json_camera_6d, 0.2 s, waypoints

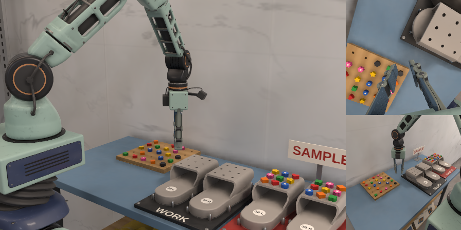R 17 92 1339, 0 97 24, 6 24 -97, 33. Base. Camera 536, -1 -97 -25
{"arm": {"position": [0.017, 0.092, 1.339], "rotation": [0.998, -0.016, 0.055, 0.058, 0.240, -0.969], "gripper": 0.033}, "base": [0.000, 0.000, 0.000]}

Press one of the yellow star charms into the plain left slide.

{"arm": {"position": [0.010, 0.091, 1.366], "rotation": [0.995, 0.020, -0.097, -0.099, 0.242, -0.965], "gripper": 0.033}, "base": [0.000, 0.000, 0.000]}
